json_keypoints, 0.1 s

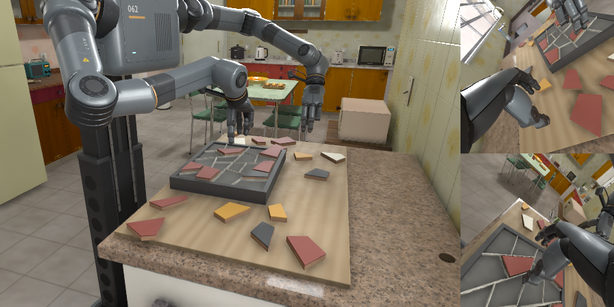R 373 89 101, -1 0 -100, -15 99 0, 79, tips 17 -1 124, 28 95 125, 6 95 125, -13 40 66. L 516 320 102, 0 1 -100, -34 94 1, 61, tips 17 -8 124, 27 -86 125, 6 -86 125, -13 -41 66. Base. Camera 846 -752 414, -47 80 -36, 86 51 2
{"right": {"points": [373.3, 89.1, 220.8, 380.1, 40.1, 100.8, 365.3, 138.2, 100.9], "thumb": [16.8, -1.1, 123.8], "index": [28.0, 94.7, 124.7], "middle": [5.6, 94.6, 124.9], "ring": [-13.1, 40.2, 66.3]}, "left": {"points": [516.6, 318.3, 222.0, 502.5, 357.9, 102.4, 529.8, 281.2, 101.5], "thumb": [16.6, -8.1, 123.8], "index": [27.1, -85.5, 124.9], "middle": [5.6, -86.4, 125.0], "ring": [-13.1, -40.7, 66.5]}, "base": [0.0, 0.0, 0.000]}

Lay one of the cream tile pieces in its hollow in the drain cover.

{"right": {"points": [361.3, 113.5, 220.7, 369.8, 64.7, 100.6, 351.5, 162.3, 100.7], "thumb": [17.0, -1.0, 123.9], "index": [27.8, 95.0, 124.7], "middle": [5.6, 94.8, 124.9], "ring": [-13.3, 39.7, 66.0]}, "left": {"points": [516.5, 317.9, 222.1, 502.3, 357.7, 102.5, 529.8, 280.6, 101.6], "thumb": [16.7, -8.6, 123.8], "index": [26.7, -85.7, 124.9], "middle": [5.6, -86.6, 125.0], "ring": [-13.2, -40.6, 66.6]}}
